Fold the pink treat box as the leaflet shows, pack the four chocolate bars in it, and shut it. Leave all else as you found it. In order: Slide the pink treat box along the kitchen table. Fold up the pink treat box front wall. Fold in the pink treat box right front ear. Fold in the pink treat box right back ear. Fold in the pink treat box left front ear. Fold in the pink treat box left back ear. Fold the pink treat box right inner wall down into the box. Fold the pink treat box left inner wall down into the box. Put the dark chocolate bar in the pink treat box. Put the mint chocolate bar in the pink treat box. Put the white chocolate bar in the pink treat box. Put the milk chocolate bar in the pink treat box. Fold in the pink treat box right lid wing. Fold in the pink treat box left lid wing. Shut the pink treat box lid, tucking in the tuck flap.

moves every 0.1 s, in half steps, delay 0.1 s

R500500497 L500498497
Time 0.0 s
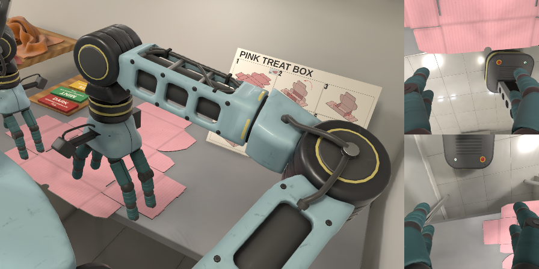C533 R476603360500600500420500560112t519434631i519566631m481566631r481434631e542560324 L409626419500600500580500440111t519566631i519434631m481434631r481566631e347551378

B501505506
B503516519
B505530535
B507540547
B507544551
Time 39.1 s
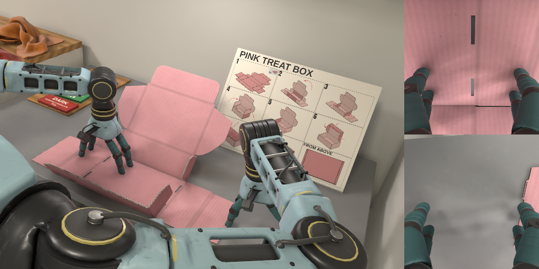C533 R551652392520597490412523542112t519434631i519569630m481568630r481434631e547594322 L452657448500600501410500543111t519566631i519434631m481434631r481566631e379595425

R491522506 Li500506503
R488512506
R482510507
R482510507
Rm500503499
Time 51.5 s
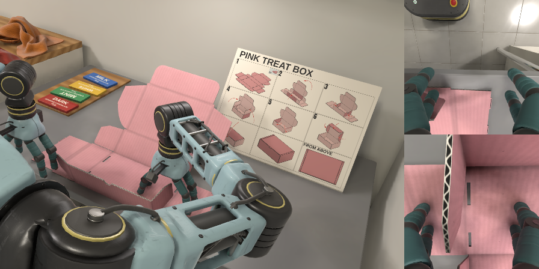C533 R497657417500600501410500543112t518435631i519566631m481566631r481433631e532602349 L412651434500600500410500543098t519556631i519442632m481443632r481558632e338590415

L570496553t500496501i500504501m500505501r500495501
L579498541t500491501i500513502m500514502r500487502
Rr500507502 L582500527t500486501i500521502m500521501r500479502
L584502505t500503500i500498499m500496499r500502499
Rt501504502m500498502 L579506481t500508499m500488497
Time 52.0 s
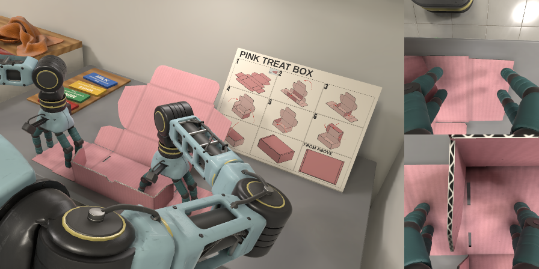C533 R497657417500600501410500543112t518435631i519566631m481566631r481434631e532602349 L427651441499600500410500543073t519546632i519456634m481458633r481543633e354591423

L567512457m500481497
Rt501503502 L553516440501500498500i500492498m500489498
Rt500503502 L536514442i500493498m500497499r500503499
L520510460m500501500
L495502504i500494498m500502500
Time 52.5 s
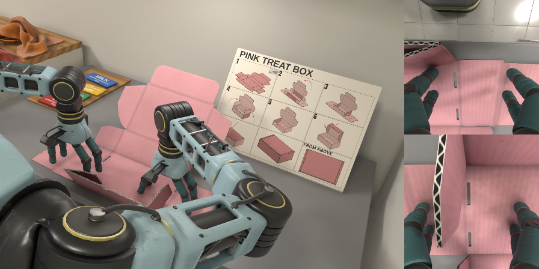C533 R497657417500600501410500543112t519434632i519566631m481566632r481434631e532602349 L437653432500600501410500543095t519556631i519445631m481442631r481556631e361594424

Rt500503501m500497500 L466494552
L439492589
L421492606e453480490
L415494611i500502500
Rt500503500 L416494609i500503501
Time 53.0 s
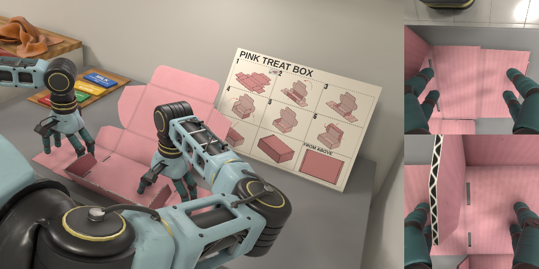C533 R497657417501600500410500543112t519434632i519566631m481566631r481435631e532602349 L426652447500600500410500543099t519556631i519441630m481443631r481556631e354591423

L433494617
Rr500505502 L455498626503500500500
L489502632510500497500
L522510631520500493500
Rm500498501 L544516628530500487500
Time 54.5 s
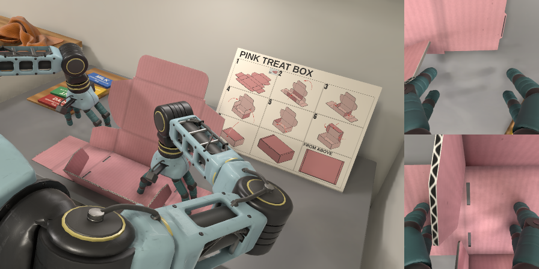C533 R497657417500600501410500543112t519434631i519566631m481566631r481434631e532601349 L431651475508598518410500543095t519556631i519444631m481443631r481556631e363591425

L492494417
L502498417493500502500
L514500418492500504500
L527500423488500506500
L541502431484500508500
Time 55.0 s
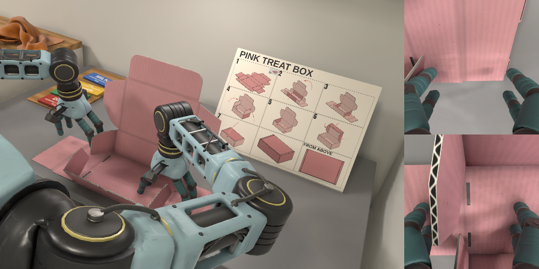C533 R497657417500600501410500543112t519434631i519566631m481566631r481434631e532601349 L432650460506599514409500542095t519556631i519444631m481443631r481556631e358592424

L556504449481502508500e560500513
L569508471478502509500e585502513
Rt500503501 L574512495481500508500e599502511
L578514513488500506500m500499500
L561512518m500498500
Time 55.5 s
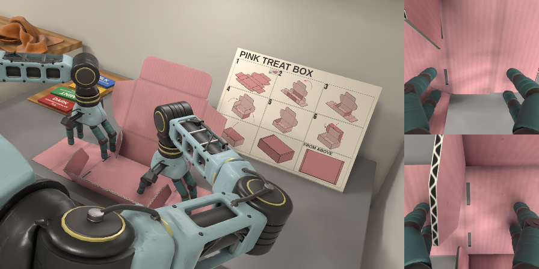C533 R497657417500600501410500543112t519434631i519566631m481566631r481434631e532601349 L446652455500600501410500543096t519556631i519444631m481446631r481556631e373592426

L540508513
Ri500498502 L515492484500500500500m500497500
Rr500504502 L495470444
Rm500498502 L487438428496496499500
Ri500497501 L484408438491492498500
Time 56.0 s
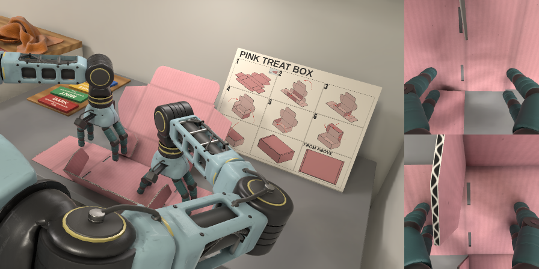C533 R497657417500600501410500543112t519434631i519566632m481566631r481434631e532601349 L448649450500600500409500542096t519556631i519444631m481443631r481556631e376591426

L489404464476478495500
Rm500498501 L495422486462462491500m500501500
L499446502447450488500
Rm500498500r500504501 L504466508441442486500e507504500
L504478511439440485500
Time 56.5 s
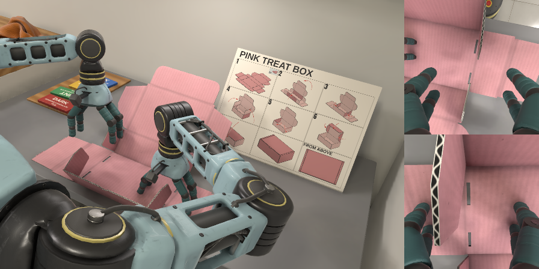C533 R497657417500600501410500543112t519434631i519566631m481566632r481434631e532601349 L447634446511595473402515512096t519556631i519444631m481444631r481556631e374589426

L506484512439440485500
Ri500497500 L506488512439438485500
L506492512438438483500
L506494512438438483500
Rt499502502 L507496510438438483500
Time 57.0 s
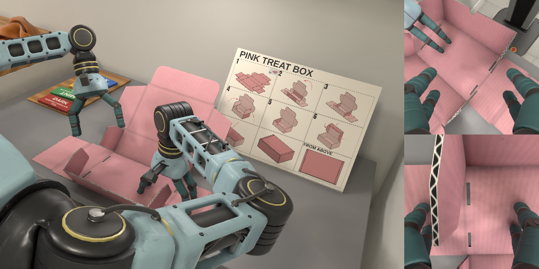C533 R497657417500600501410500543112t519434631i519566630m481566631r481434631e532601349 L449632447535577448408520467096t519556631i519444631m481444631r481556631e372594426

L507496510439438485500
L507496510439438485500
Rt500503501r500504501 L507496510439438485500
Ri500498502 L508496509438438483500e447544478
L507498508438438483500e439540475
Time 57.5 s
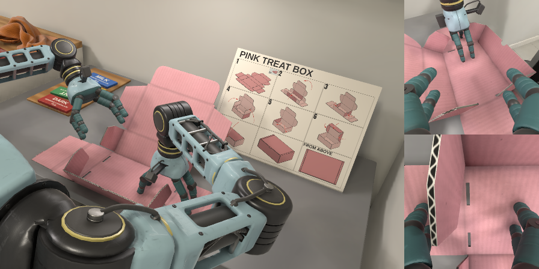C533 R497657417501600501410500543112t518434632i519566631m481566631r481434631e532601349 L451630449567548443433506426096t519556631i519444631m481444631r481556631e365603423

Rr500503502 L507498508439440485500
L504498505451450486500
L503498502
hold
Rm500498500 L503498500494494498500
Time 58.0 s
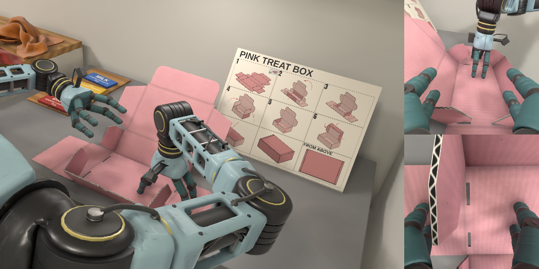C533 R497657417500600501410500543112t518434631i519566631m481566631r481434631e532601349 L453629450585526455457485411096t519556631i519444631m481444631r481556631e355608418

Rt500503500
hold
Rt501503500m500498501 Lt500501500i500499500m500499500r500502500
Rr500504501 L503512500t500510500i500490500m500490500r500510500
L504530501
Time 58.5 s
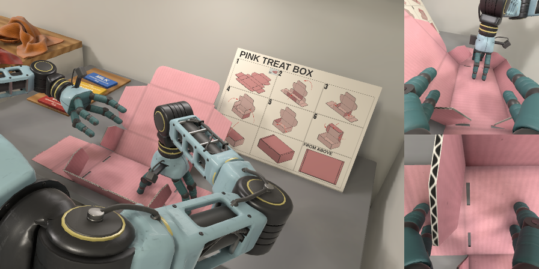C533 R497657417500600501410500543112t519434630i519566631m481566631r481434631e532601349 L453630450586526455458484411106t519561631i519439631m481439631r481561631e355608418

Rt500503502 L500538490
Ri500497501 L494530475503500500500
L484518461
Ri500497500 L479508452503500500500
L476508445503500500500
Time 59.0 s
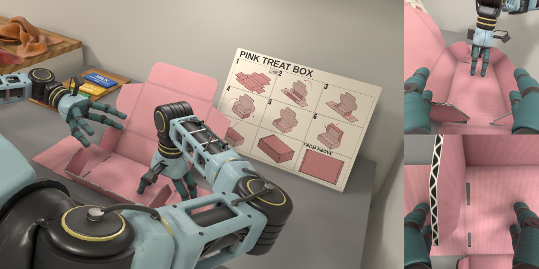C533 R497657417500600501410500543112t519434631i519566631m481566631r481434631e532601349 L451634446586526456458487410111t518566631i519434631m481432630r481566631e351610416

L475510444504500498500m500503501
L476516445509500494500
L478522449519500492500m500503501
L484520461519500492500e463496480
Ri500498502
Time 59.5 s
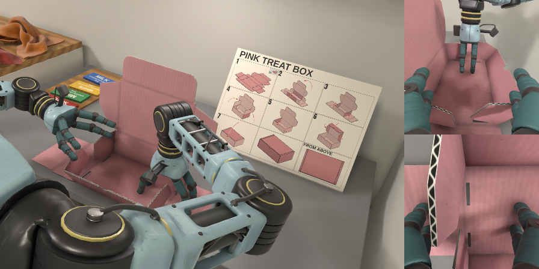C533 R497657417501600501410500543112t519434631i519566630m481566631r481434631e532601349 L446636436587526459458497409111t518566631i519434631m481434631r481566631e340610410

L497506488505502496500
hold
Rm500498502
Lr500498501
Ri500497501 L502504501t500499500i500501500m500502500r500497501
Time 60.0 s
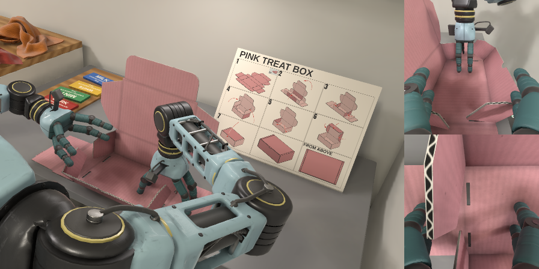C533 R497657417500600501410500543112t519434631i519566631m481566631r481434631e532601349 L446637434587526459458499409111t518566631i519434631m481435631r481568630e339610410

L508504513t500488500i500512500m500512500r500498501
L516506532
L520508537t500489500i500511500m500511500
Rm500497500 L518510526t500490499i500511499m500510499
L518514513t500489499i500511500m500509497
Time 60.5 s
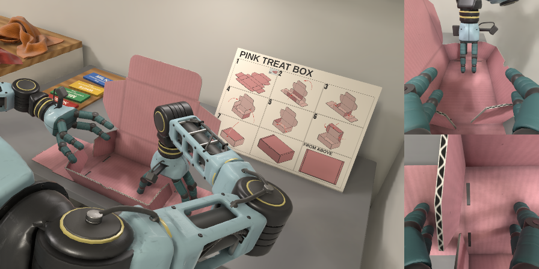C533 R497657417500600501410500543112t518434631i519566631m481566632r481434631e532601349 L448636438587526459457500410089t519552631i519447631m481450632r481569630e343611412

L519516502t500489494i500511495m500510492
R502492497 L518520496t500487486i500512488m500513485
R505448496 L516520495t500486484i500516484m500513485
R512408494 L514522495t500494498i500508500m500504500r500488504
R522376491t500499500i500499500m500501500r500499500 Lt500491499i500518496m500513497r500468505
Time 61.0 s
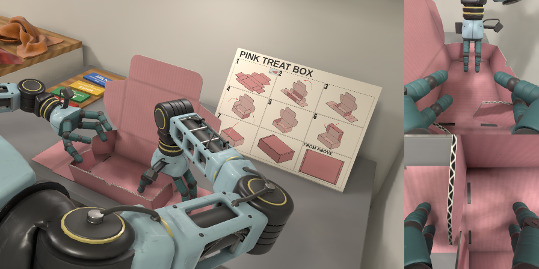C533 R497651416500600500410500543111t519437632i519564632m481564632r481437632e533599349 L451637439587526459458498409050t518533617i519466620m481469618r481568630e345612412

R544388481t500498499i500502499 L504520495504500498500t500485495i500526489m500523490r500449501
R577422467r500497499 L504520498t500479488i500532480m500528482r500444494
R605456453 Lt500485490i500522484m500519486r500459491
R621478445t500499500e552482417 Lt500510500i500483500m500481502r500508489
R626490442t500499500e549484412 Lm500470508r500514478
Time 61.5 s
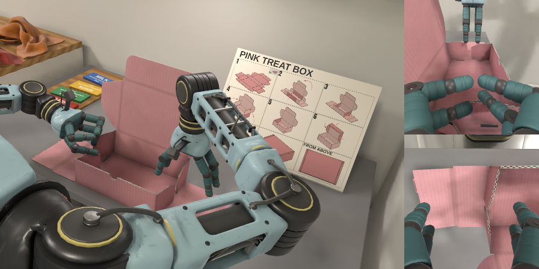C533 R512636410500600501410500543112t519435631i519566631m481566631r481434631e541593339 L451639438587527459458500409005t518515611i519494607m481495605r481511628e345612412

R627496440 Lt500515504i500476507m500463509r500523479
R627502440497498498500 Lm500469504r500521480
R627506443495500494500 Lm500477502r500519489
R625520446490500483500 Lm500480501r500518496
R619538451486500469500 Lr500522500
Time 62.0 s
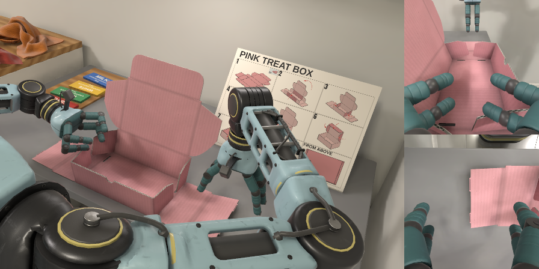C533 R537636398503600499410503542112t519434631i519566631m481566631r481434631e547591324 L451638438588528461459502409043t518530614i519470614m481469614r481521604e344612412

R598568463484500465500 Lr500524502
R562596477486500469500 Lr500527503
R530596490 Lr500529503
R506570499496500489500 Lm500483499r500530503
R487540508 Lm500484499r500532503
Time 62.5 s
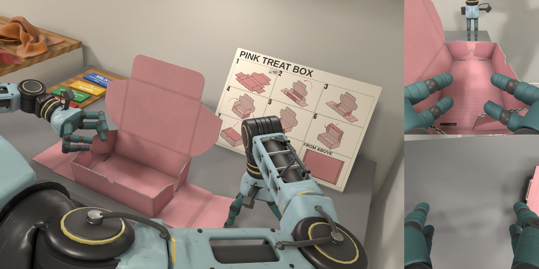C533 R550651393519598490412521542112t519434631i519566631m481566631r481434631e547594322 L451638439588528461459502409044t518530614i519470614m481467616r481524608e345612412

R472516511e495502516 Lm500485498r500532502
R462492511504500505500 Lr500533502
R454468508510500517500m500502499 Lm500487497r500533501
R447450508512500527500i500507498m500507498 Lr500533500
R446440512513500530500i500507498m500505498 Lm500488497r500530497
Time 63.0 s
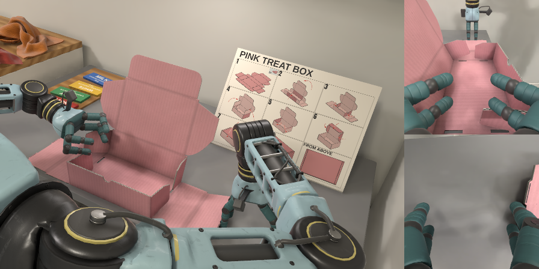C533 R544650394514599494411515542112t519434631i519562633m481563632r481434631e547594322 L452639439587528460458501409044t518530614i519470614m481467616r481533616e345612412

R444440518512500527500i500507498m500505498 Lm500488497
R443442523509500522500i500507497m500504498 Lm500488497r500525494
R441444526 Lm500488497r500524494
R440446527m500503499 Lm500488497r500522494
R437450528m500501500 Lm500489497r500521493
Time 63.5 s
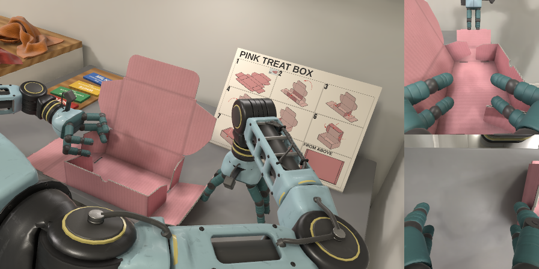C533 R532638399500600500410501543112t519434631i519567631m481567631r481434631e547592325 L451639438587527460458501409044t518530614i519470614m481469615r481535617e345612412

R436452529m500499500 Lr500520493
R430460530 Lr500520493
R429468532 Lr500520494
R441478526 Lr500520494
R462488517 Lr500520494
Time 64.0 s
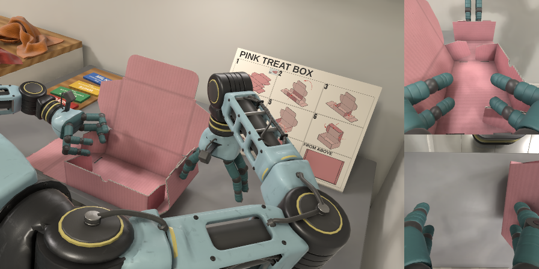C533 R519630405500600500409500543112t519434631i519567631m481566631r481434631e544590334 L451639438587527460458501409044t518530614i519470614m481470614r481532615e345612412

hold
Ri500502499 Lr500520495
hold
Ri500501500
Rt500501500i500499500m500498501r500501500
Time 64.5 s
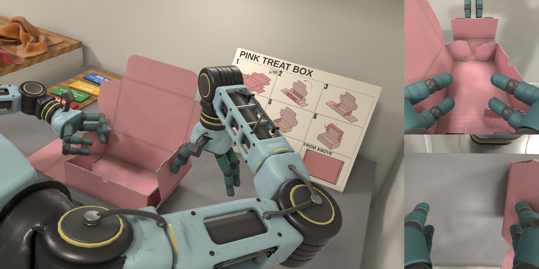C533 R517630406500600500410500543112t519434631i519568630m481566631r481434631e543590336 L451639438588527460458502409044t518530614i519470614m481470614r481531614e345612412

R478504503502498504500t500512500i500487501m500487501r500512500e498494506
R447508510504496508500e493502512
R432514514506496512500t500511500i500488500m500489500r500511500
R439518515508496516500t500510499i500491499m500491499r500510499 Lm500487499
R453522512508498516500t500510499i500490499m500491499r500511499
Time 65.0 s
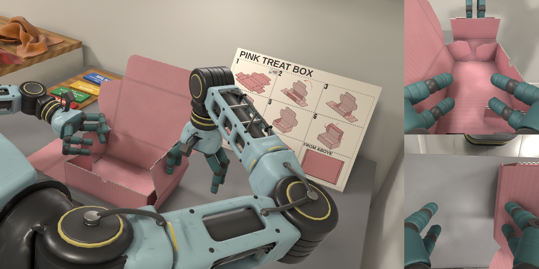C533 R509631408495600502409494541088t519448632i519552632m481552632r481447632e542591338 L451639438588527460458502409044t518530614i519470614m481470614r481531614e345612412

R464526511508500519500t500511496i500490495m500490495r500511497
R467532510507500518500t500512487i500488488m500489488r500512489
R466534515507500518500t500517482i500483482m500484482r500516483
R466532515508500516500t500514484i500486484m500486484r500515483
R470524513506500515500t500503498i500497499m500498499r500504499
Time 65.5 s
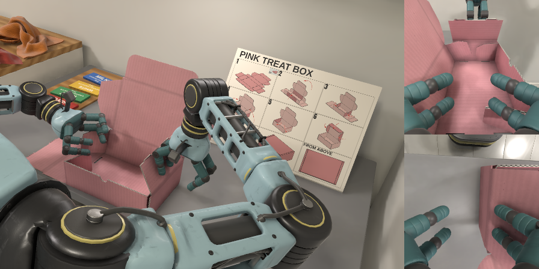C533 R502637411483598507410481540045t519470615i519531617m481531617r481467618e541596338 L451639438588527460458502409044t518530614i519470614m481469615r481530614e345612412

R476518509508500513500t500508497i500487494m500487494r500514494
R481512506506500512500t500515493i500478488m500478488r500523488
R479512504506500515500t500520487i500472480m500473480r500529480 Lm500489498
R476510505508500516500t500514488i500480482m500480482r500521482 Lr500521496
R475512506506500515500t500489504i500517505m500517505r500485504
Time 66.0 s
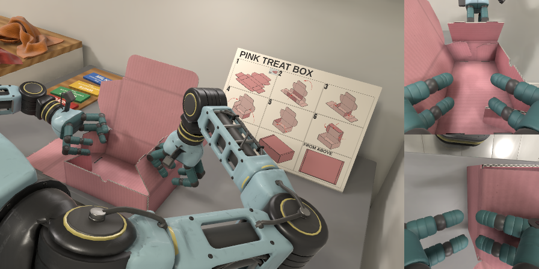C533 R496640413472595513413469539001t519488606i519504600m481506601r481494602e541599336 L451639438588527460458502409044t518530614i519470614m481469614r481530614e345612412

R474514508504500511500t500485506i500528511m500527511
R473518510502500504500i500532511m500531511
R471522508500500500500i500524505m500525505
R470532507493498490500i500517503m500519504
R472544501482498477500m500518503r500498500
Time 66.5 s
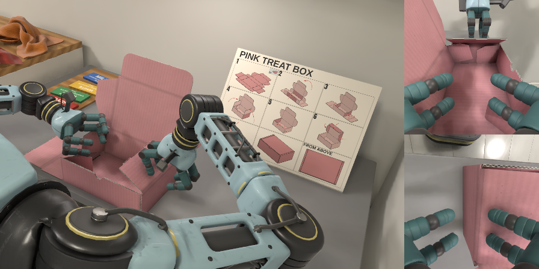C533 R492643414470594513414467538039t519473612i519528612m481527611r481474612e539601338 L451639438587527460458502409044t518530614i519470614m481469614r481531614e345612412

R478550493473498470500i500515502 Lm500489498r500520496
R485556484465498464500
R494560475459496464500 Lr500509499
R500570467454494468500i500514501m500512499 Lr500502500
R505572466458496476500i500512500m500512499 Lr500501500
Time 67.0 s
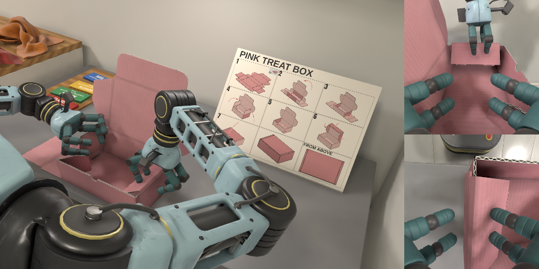C533 R488651412488599493409492540042t519472612i519531615m481530613r481472612e532601349 L451640438587527459458501409044t518530614i519470614m481470614r481530614e345612412

R506550475i500501498m500512499 Lr500501500
R503502500500500500500t500502499i500497499m500501500r500504498 L504500501500500500500r500501500
R504502501502500501500t500505498i500494498m500496500r500507497 Lr500500501
L504500498r500500501
Rt500504498m500494498 Lm500488499r500499500
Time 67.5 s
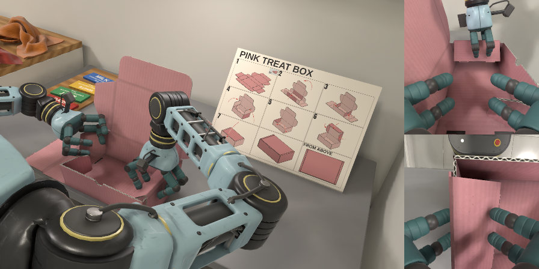C533 R488651412489599490408494540037t519473612i519526613m481529613r481472613e531601351 L451640438587527460458502409044t518530614i519470614m481470614r481530615e345613412

Lr500500499
hold
R502502497
R502500497
L501498498500502500500t500505503i500494504m500482502r500506505
R501500496 L497484500511512506500t500512514i500491514m500475512r500510514
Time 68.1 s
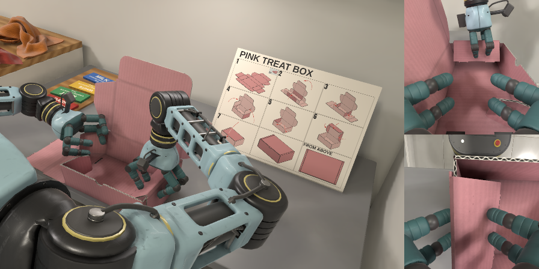C533 R488650412490599489408495540036t519473612i519525613m481529613r481471613e530600351 L451640438587527460458502409044t518530615i519470614m481469614r481530614e345612412

L494466501527528510500t500509514m500474513r500509514
L492462504547546518500i500492511m500483511r500509512
R502500497 L489470504560558523500t500503504i500494505m500503505r500506505
L488482506567566527500i500496502m500510502
L486490505570570530500m500511501
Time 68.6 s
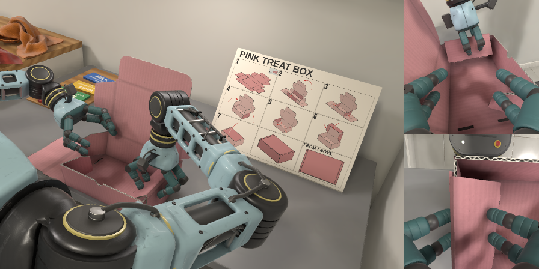C533 R488650412490599488408495540036t519473612i519525613m481529613r481471613e530600351 L449635439569550448432520429068t518542629i519457629m481451629r481543629e352606418

Rt500503499 L486494505573570529500e564446538
L488496503573570529500e559446531
L486496502573572529500e551446526
L486496502573572529500
L486496502573570529500
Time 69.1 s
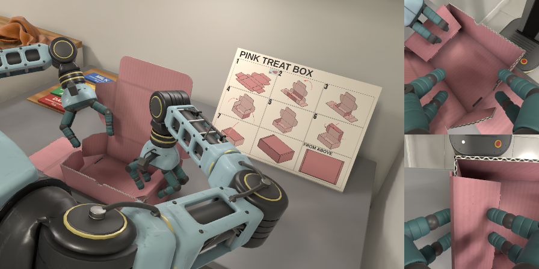C533 R488650412490599488408496540036t519473612i519525613m481529613r481471613e530600351 L446635440535582454407528477070t518543630i519457629m481457630r481543629e363596424

L487498500573570529500
L486498499573570529500
L487500498571570528500
L488500499554554521500
hold
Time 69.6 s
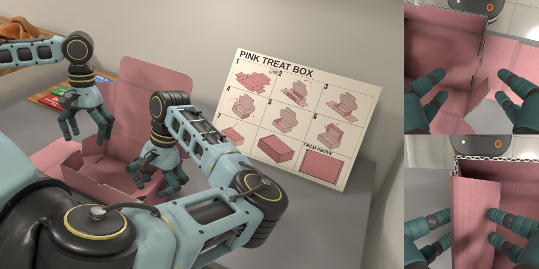C533 R489650412490599488408496540036t519473612i519525613m481529613r481472613e530600351 L442636441504600492406506534070t518543630i519457629m481457630r481543629e367589426

hold
hold
hold
L500498497
L500500497t500498497i500502496m500502496r500497496
L496526499t500495491i500505491m500505491r500495491
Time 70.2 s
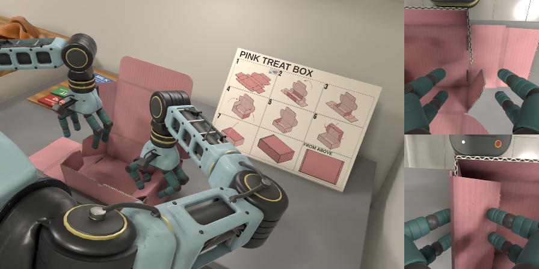C533 R489650412490599488408496540036t519473612i519525613m481529613r481472613e530600351 L442636441500600501410500543070t518543630i519457629m481457630r481543629e367589426

L490558500t500495491i500505491m500505491r500495491
L489582502499500502500t500495492i500505492m500505492r500495492
L492590501t500494493i500506493m500506493r500494493e496530495
L494580501t500493494i500507494m500506494r500493494
L496562499t500493494i500507494m500507494r500493494
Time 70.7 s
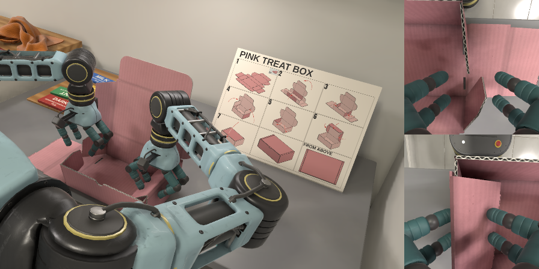C533 R489650412490599488408496540036t519473612i519525613m481529613r481472613e530600351 L440650442499600500410499543050t518533617i519466617m481466618r481534617e366594425

L500540497t500494495i500506495m500506495r500494495
L502524497t500496496i500505496m500505496r500495496
L504512495t500497497i500504497m500504497r500496497
L505504494t500498497i500503497m500503497r500497497
L505500494t500497498
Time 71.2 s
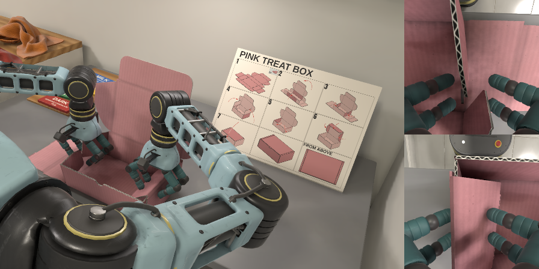C533 R489650412490599488408496540036t519473612i519525613m481529613r481472613e530600351 L441655442499600501410499543037t518526611i519473612m481473612r481527612e366596425

L505500494t500496499i500503498m500502498r500497498
L503500492t500496499i500503498m500503498r500497498
L503498492t500495500i500504499m500503499r500496499
L502498491t500495500i500505500m500504499r500496500
L503498492t500495500i500505500m500504500r500495500
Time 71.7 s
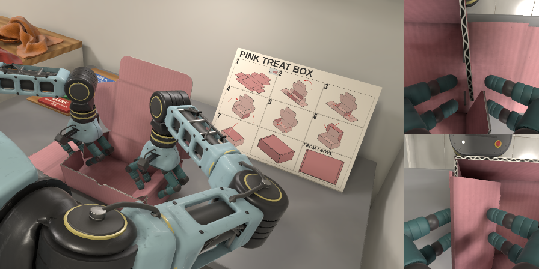C533 R489650412490599488408496540036t519473612i519525613m481529613r481472613e530600351 L441655440499600501410499543026t518520609i519478609m481477609r481522609e367596425

L503500492t500495500i500505500m500505500r500495500
L503500492t500495500i500505500m500505500r500495500
Lt500495500i500505500m500505500r500495500
L502498494t500495500i500505500m500505500r500495500
Lt500495500i500505500m500505500r500495500
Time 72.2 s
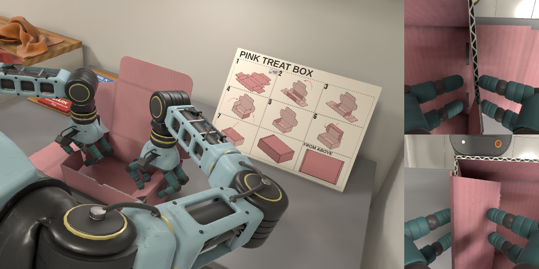C533 R489650412490599488408496540036t519473612i519525613m481529613r481472613e530600351 L442656439499600501410499543013t518513609i519484609m481483609r481516609e367596425

Lt500495500i500505500m500505500r500495500
Lt500495500i500505500m500505500r500495500
Lt500495500i500505500m500505500r500495500
Lt500496500i500505500m500505500r500495500
Lt500500499i500500499m500505500r500495500
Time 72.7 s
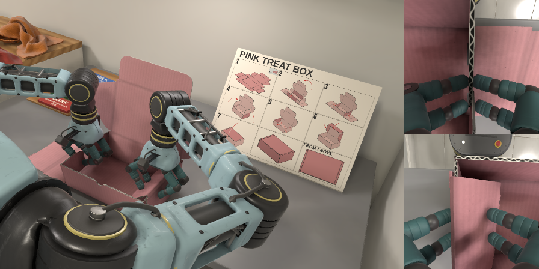C533 R489650412490599488408496540036t519473612i519525613m481529613r481472613e530600351 L442655439499600501410499543000t518507610i519490609m481490609r481510609e367596425

Li500499500m500505500r500495500
Lt500498498i500502498m500501498r500499498
Lt500496498i500506497m500503497r500497497
Lt500494497i500508495m500505495r500495495
Li500508495m500506495r500494495
hold
L500498497t500496498
L498498496m500505496
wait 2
